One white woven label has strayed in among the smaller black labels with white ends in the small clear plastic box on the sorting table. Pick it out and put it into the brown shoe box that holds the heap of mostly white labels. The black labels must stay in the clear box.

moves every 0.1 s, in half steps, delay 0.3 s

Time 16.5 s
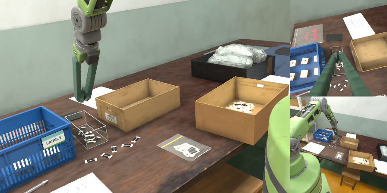C521 R436585486471586541582500557000e508456391

R596470508497512498500
R598476509497514498500
R601480508495516497500
R603484509495516497500
R602486511497516498500
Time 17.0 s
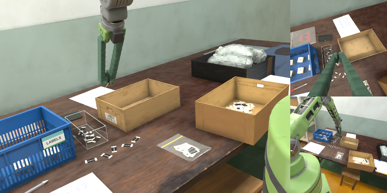C521 R461573488474587542586501550000e521440390

R601490508495518497500
R601492508495518497500
R603494509495518497500
R604496508497518498500
R604498508497518496500
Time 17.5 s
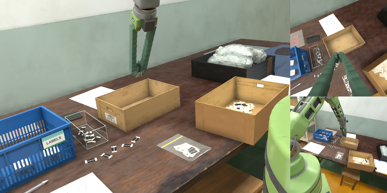C521 R489569491482589542593502536000e534432389

R602498507497520496500
R602502507495520497500
R604506508495518497500
R603508509497516498500
R602512507497516498500
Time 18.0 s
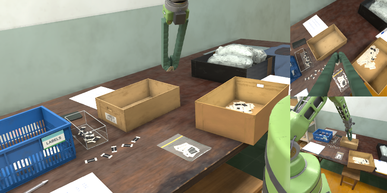C521 R518568493490590542598502520000e546428390

R602516507497516496500
R600522506497514496500
R598528505497512498500
R596536505498512499500
R590548507499510497500
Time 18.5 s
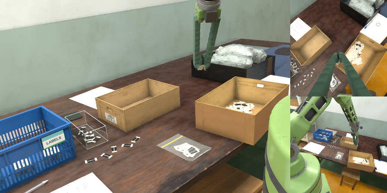C521 R546570495497592539600501504000e558428393

R578562507499508497500
R567574508
R551584508501504498500
R535592508501502498500
R520590509
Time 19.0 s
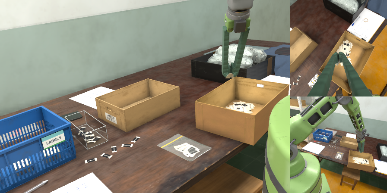C521 R572583497501593537600501494000e569436400

R512580507
R506566506
R502554505
R500544504
R500534504
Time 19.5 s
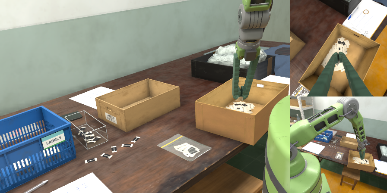C521 R581607499502593537600500493000e574453410

R499522502
R500510500
hold
hold
R500500500500500500540
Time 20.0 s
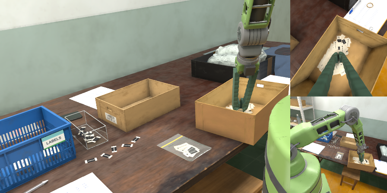C521 R581618501503593537600500493000e574463414

R500500500
hold
hold
hold
hold
hold
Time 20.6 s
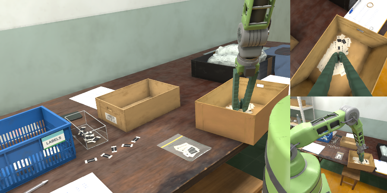C521 R581618501503593537600500493004e575463414

hold
hold
hold
hold
R500486500
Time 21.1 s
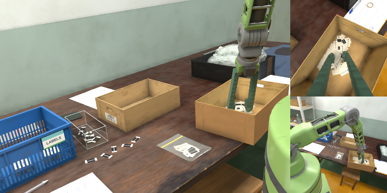C521 R581618501503593537600500493040e575463414

R500466500
R500444496
R499430490500500500540
R498416483500500500540
R498406476497500501540
R498402467497500501540
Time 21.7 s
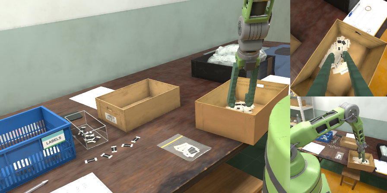C521 R581611500503593538600500493040e574457412

R497406457498500499540
R495416451498500499540
R495430451497500501540
R497448460497500501540
R498464467497500501540
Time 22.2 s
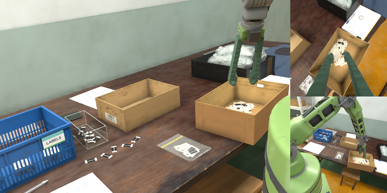C521 R580585492503592538600500493051e573435399

R498480478497500501540
R499492493498500499540
R500500500500500500540
R499500502500500500535
hold
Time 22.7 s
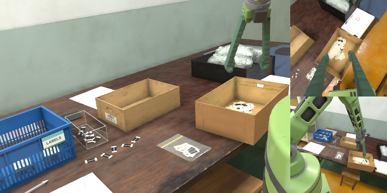C521 R579572482502593538600500493096e573423388

hold
hold
hold
hold
hold
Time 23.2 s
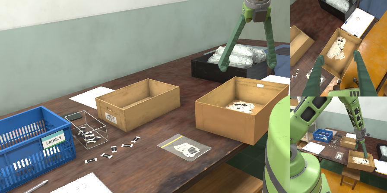C521 R579572482503593537600500493140e573422388

hold
hold
hold
hold
hold
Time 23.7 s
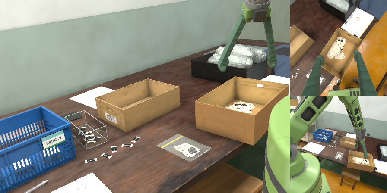C521 R579572482503593537600500493140e573422388

hold
hold
hold
hold
hold
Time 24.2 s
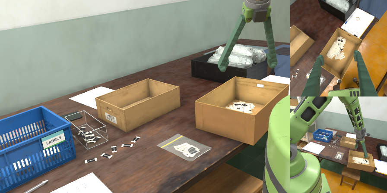C521 R579572482503593537600500493140e573422388

done
